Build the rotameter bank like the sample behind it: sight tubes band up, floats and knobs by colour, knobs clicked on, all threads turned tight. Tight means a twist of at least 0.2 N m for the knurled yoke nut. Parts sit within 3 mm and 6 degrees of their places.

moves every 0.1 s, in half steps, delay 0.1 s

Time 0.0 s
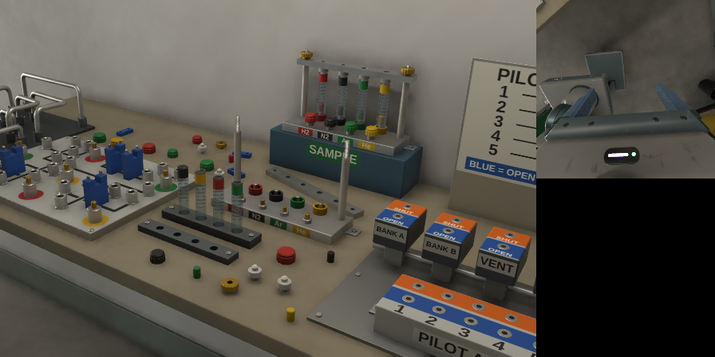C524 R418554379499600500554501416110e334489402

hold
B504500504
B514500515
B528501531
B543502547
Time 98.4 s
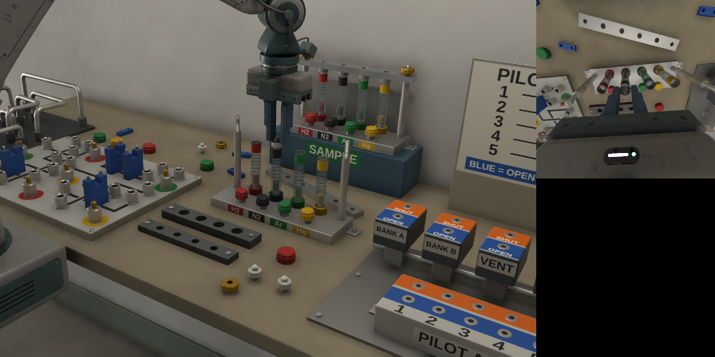C524 R509597507501600500583500445020e430507482

R502496498
R499478492
R498464480
R492474449
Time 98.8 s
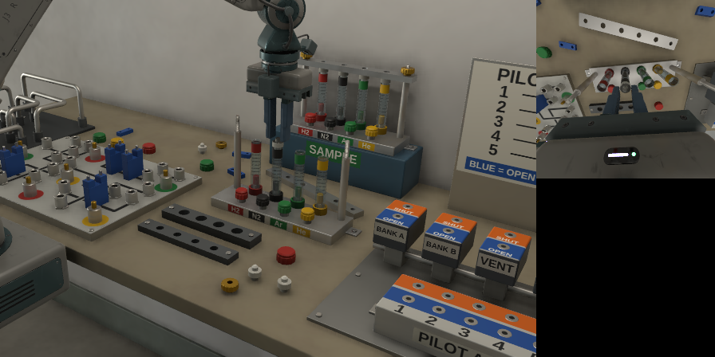C524 R509594506501600500583500445020e430506482

R488498415
R485520393
R485530391500500502504
R483538395498500502500
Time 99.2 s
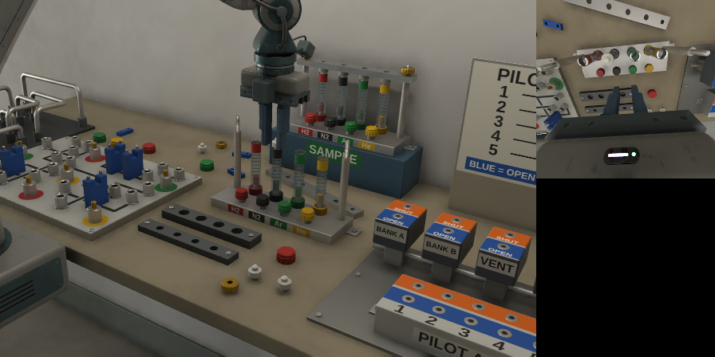C524 R507593492501600500583500445020e427502475

R485538395
R483538393
R483538393
R484542397
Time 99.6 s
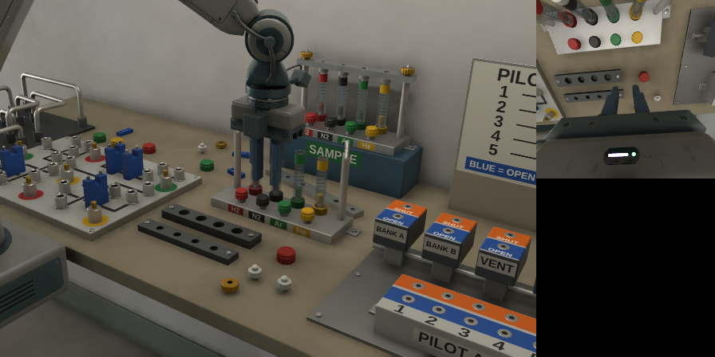C524 R503602468500600500583500445024e427500468

R486548401
R487562413
R489572427
R493568455
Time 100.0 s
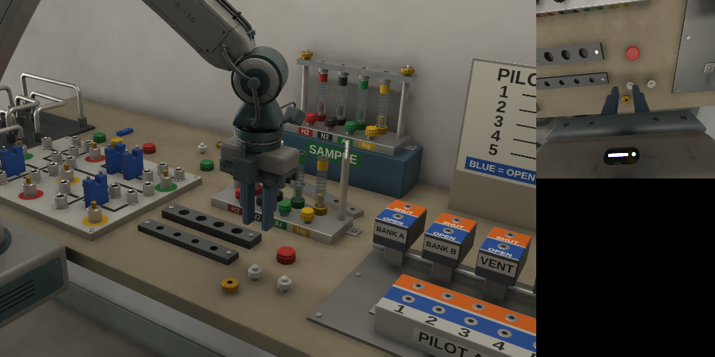C524 R501611451500600500584501445024e430501462

R498552480
R500528496498500500500
hold
R500500500
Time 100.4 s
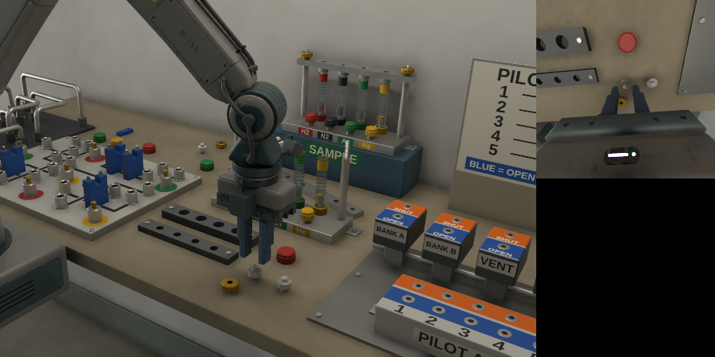C524 R500622445499600500584500445024e436505460

hold
hold
R500510500
R500520500
R500524500
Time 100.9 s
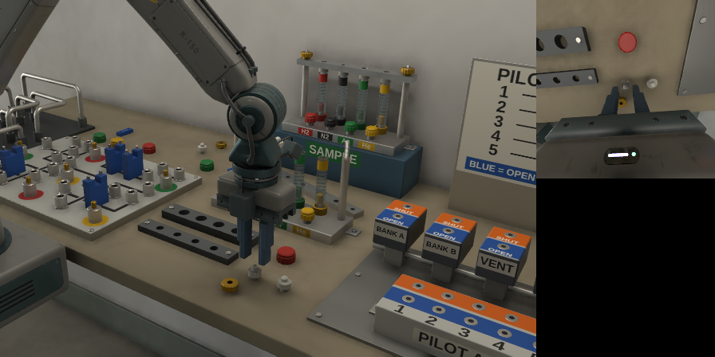C524 R500622445499600499584500445024e436505460

R500520502
R498512500
R500506500
hold
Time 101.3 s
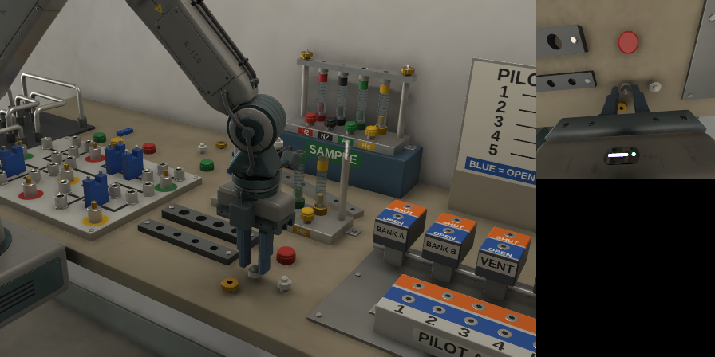C524 R500626445499600499584500445024e439507460

R500500500500500500476
R500498500
hold
hold
hold
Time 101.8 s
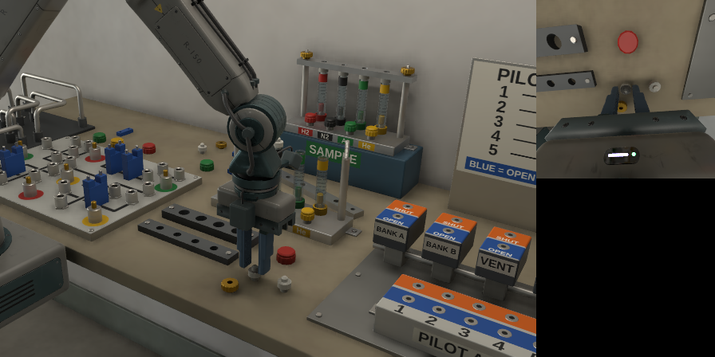C524 R500626445499600499584500445024e439507460

hold
hold
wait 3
R500480504
R503458510
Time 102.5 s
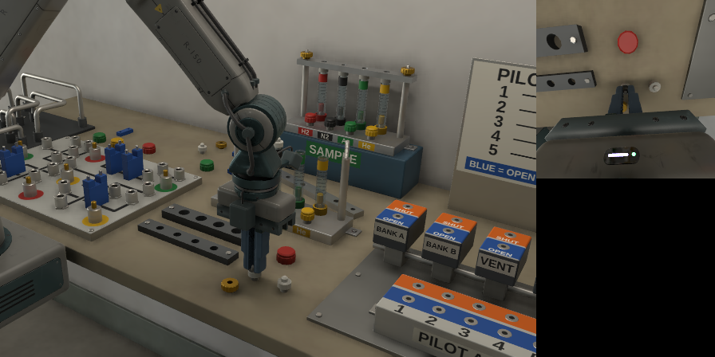C524 R500626445499600499584500445008e439507460

R510436529
R516428550
R525430572
R528438583
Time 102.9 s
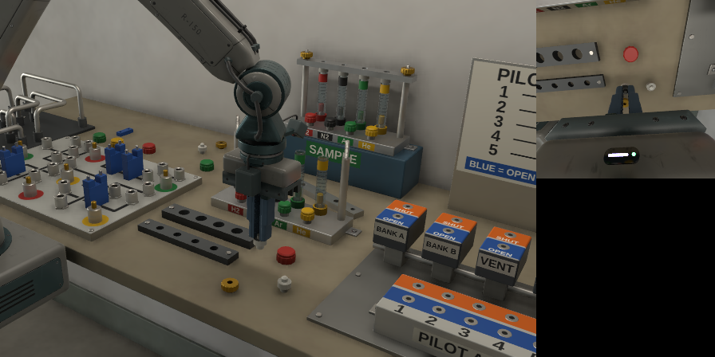C524 R502614452499600499583500445008e433503462

R531448589
R531454591e499508538
R531456593
R533456593
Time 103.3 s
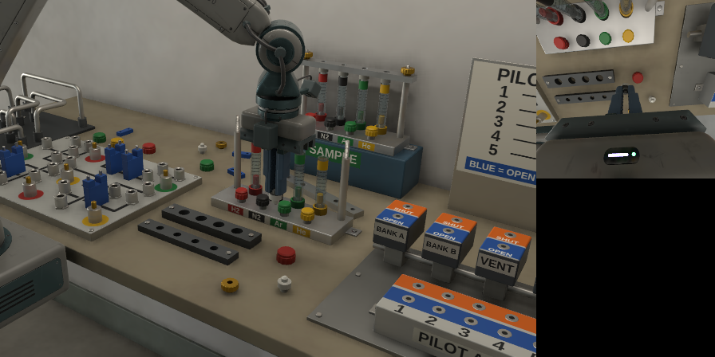C524 R508604468499600499584500445008e431503468

R533454593
R533456591
R531460593
R529468587
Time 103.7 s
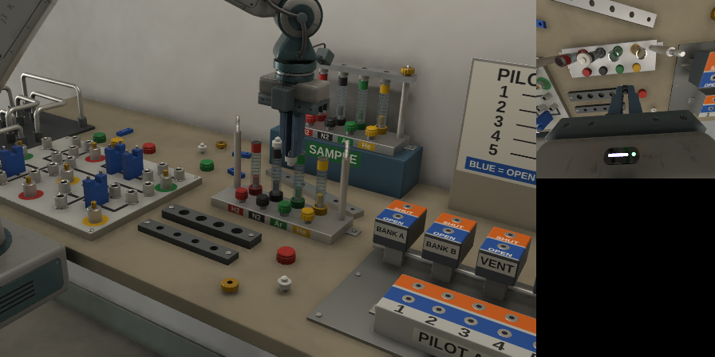C524 R515594489499600499584500445008e433506476

R522488566502500500500
R515506539
R506512513
hold
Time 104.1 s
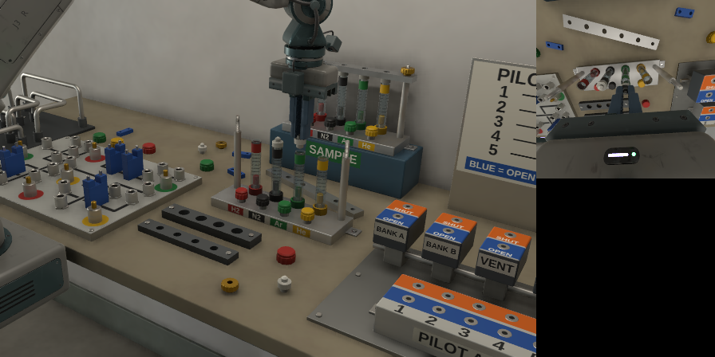C524 R519592500499600499583500445008e437511481

hold
R500500500
hold
R500504502
R500512502
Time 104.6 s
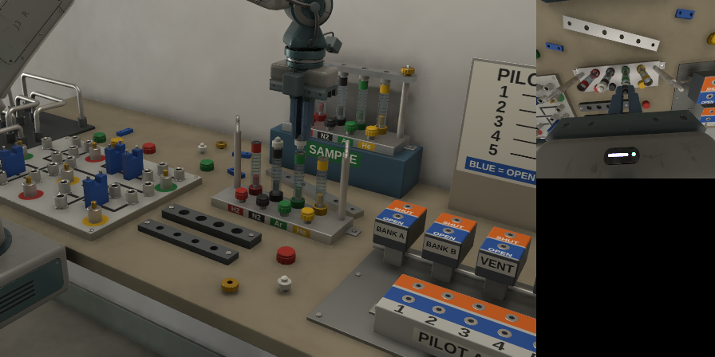C524 R519593500499600500583500445008e437511481

R500522502
R500526500498500500500
R500526500
R500528500
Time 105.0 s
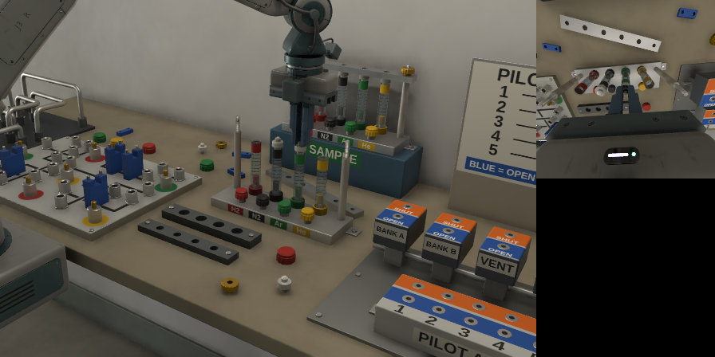C524 R519596501500600499583500445008e438512482

R500528500
hold
hold
R500514500500500502500
R500504500500500500511
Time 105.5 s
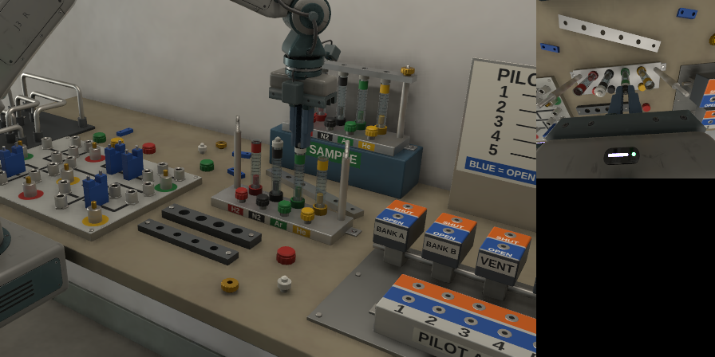C524 R519596501501600499583499445008e438512482

R500500500
hold
hold
R500496498
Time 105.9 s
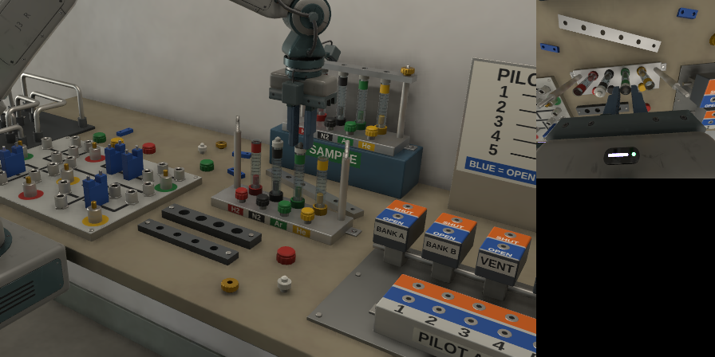C524 R519596501500600499583499445019e437512482

R499480492
R498464480
R494474446
R489498413
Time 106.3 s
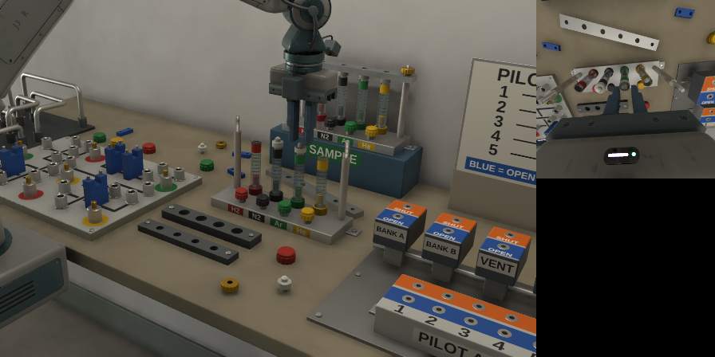C524 R519593499500600499583499445019e436510481

R487520391
R487530391500500502504
R485536395
R485538395
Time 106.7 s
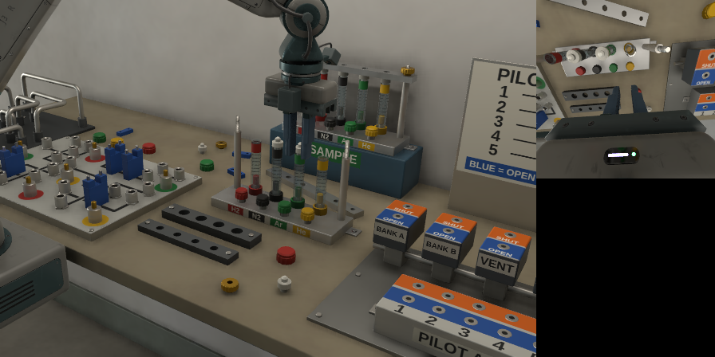C524 R517595480500600500583500445022e435506473

R485538393
R485540393
R488542397
R488548401
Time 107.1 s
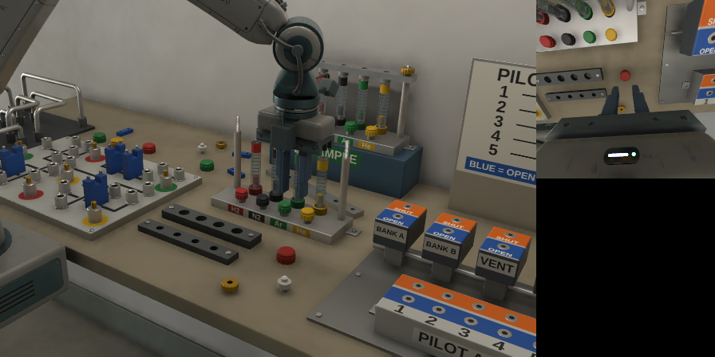C524 R514602461500600500583500445023e436505465

R489562411
R491572425
R493568455
R496552480e526520499
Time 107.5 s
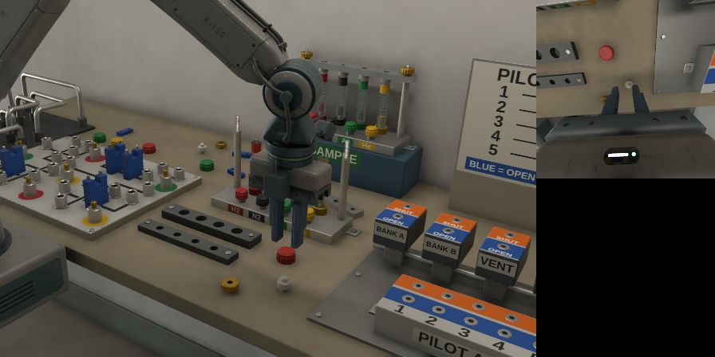C524 R512615440499600500583501445023e441508458

R500528496
R500510500
hold
hold
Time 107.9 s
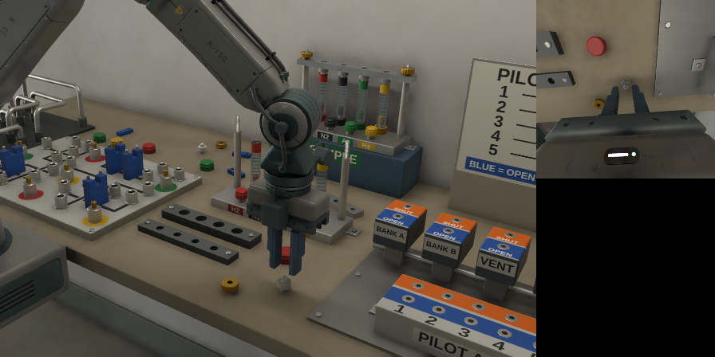C524 R511622438499600500584500445023e444511458

hold
R500510500
R500520498
R500526498
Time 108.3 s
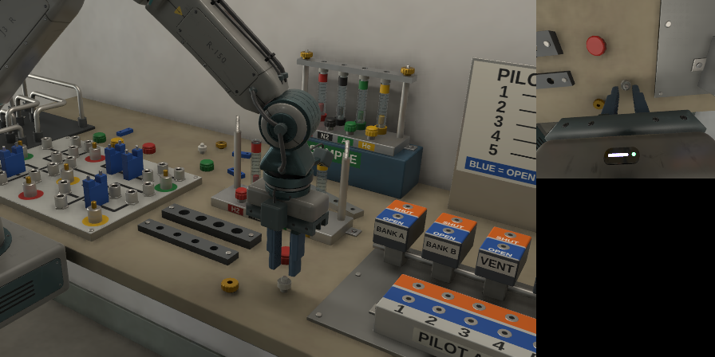C524 R511623438500600500584500445023e444511458

R500522500
hold
hold
R500500500
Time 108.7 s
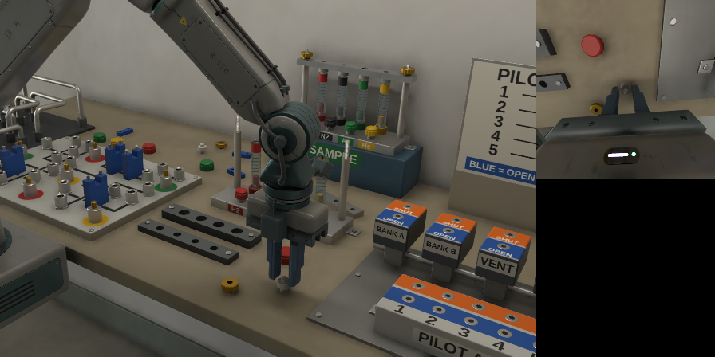C524 R511626438499600500584500445023e446513458

R500500500500500502476
hold
R500500500500500500500
hold
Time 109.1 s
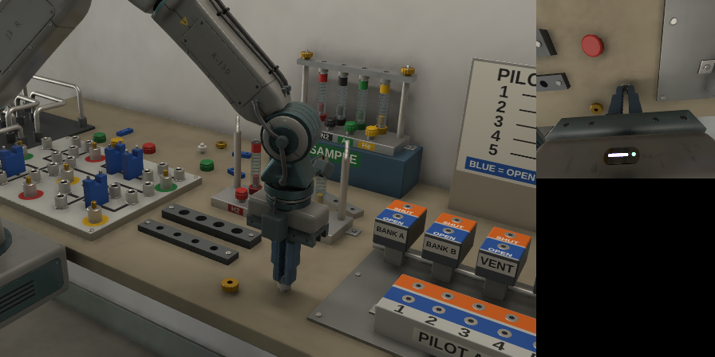C524 R511626438499600500584501445008e446513458

hold
hold
R500480504
R503456510
R510434529
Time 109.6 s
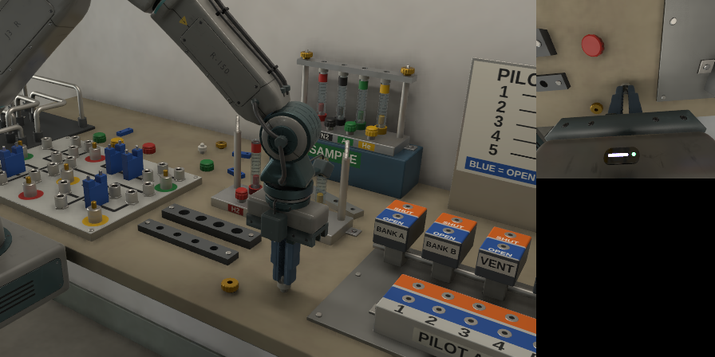C524 R511626438499600500584501445008e446512458

R516428552
R523430574
R526440583
R529448589
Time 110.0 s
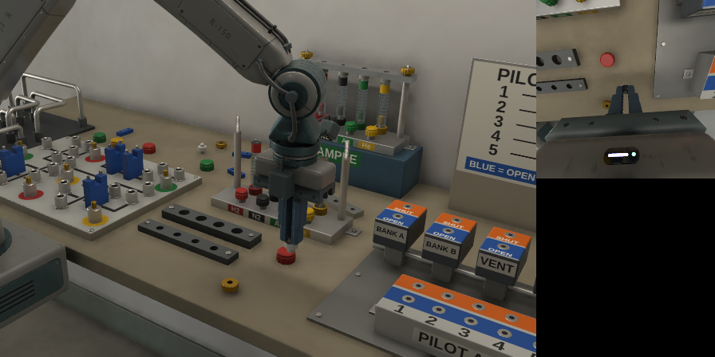C524 R514614445499600500584500445008e441508462

R531452591
R531454593
R529456593
R530456595
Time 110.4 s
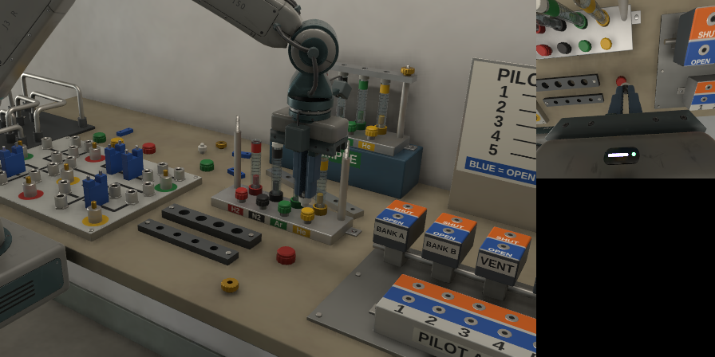C524 R519603463499600499583500445008e440509468

R530456595
R529460593
R527468587
R522488566
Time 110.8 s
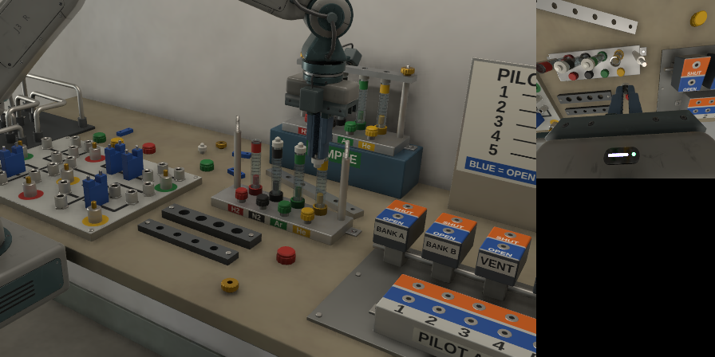C524 R526593484499600499583500445008e442513475

R513506539
R506512515
hold
hold
